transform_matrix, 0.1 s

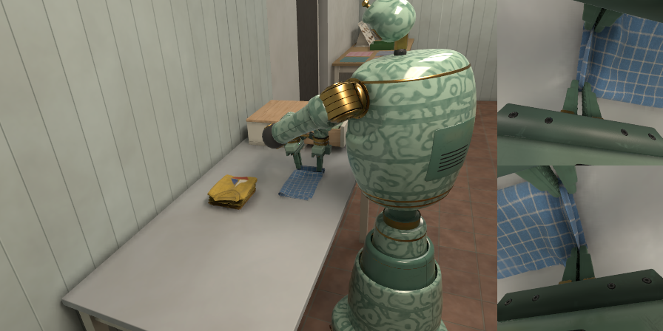R 418 40 805, 5 3 -100, 58 -82 1, 2. L 497 95 806, -11 -11 -99, -55 83 -3, 9. Base. Camera -762 970 1558, 81 -40 -43, -48 -87 -9
right matrix: 0.815 0.578 0.050 0.418 0.577 -0.816 0.026 0.040 0.056 0.008 -0.998 0.805; gripper: 0.002
left matrix: -0.825 -0.555 -0.112 0.497 -0.544 0.832 -0.112 0.095 0.155 -0.031 -0.987 0.806; gripper: 0.009
base: 0.000 0.000 0.000

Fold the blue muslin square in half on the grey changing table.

right matrix: 0.814 0.577 0.062 0.416 0.578 -0.816 0.001 0.042 0.051 0.035 -0.998 0.818; gripper: 0.000
left matrix: -0.826 -0.554 -0.100 0.495 -0.540 0.830 -0.136 0.098 0.158 -0.058 -0.986 0.819; gripper: 0.005
